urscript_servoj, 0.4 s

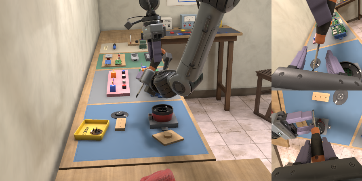R joints 75 20 -107 102 -59 -12 -26, 365 -4 245, -6 22 -97, 24 -95 -23, 34. L joints 51 32 -129 75 41 26 -154, 404 35 177, 23 -95 -22, -81 -6 -58, 54. Torso joints 668. Base. Camera 505 1181 544, -5 -94 -33, -100 6 -4
servoj([1.3135, 0.3446, -1.8708, 1.7745, -1.0248, -0.2127, -0.4582]) # right
rq_move(164) # right
servoj([0.8952, 0.5631, -2.2518, 1.3020, 0.7119, 0.4504, -2.6878]) # left
rq_move(110) # left
set_torso([0.668])
set_base([0.000, 0.000, 0.0000])

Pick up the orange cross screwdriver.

servoj([1.3138, 0.3458, -1.8701, 1.7745, -1.0242, -0.2109, -0.4594]) # right
rq_move(189) # right
servoj([0.8893, 0.5413, -2.2442, 1.2943, 0.7025, 0.4242, -2.6935]) # left
rq_move(255) # left
set_base([0.000, 0.000, 0.0001])
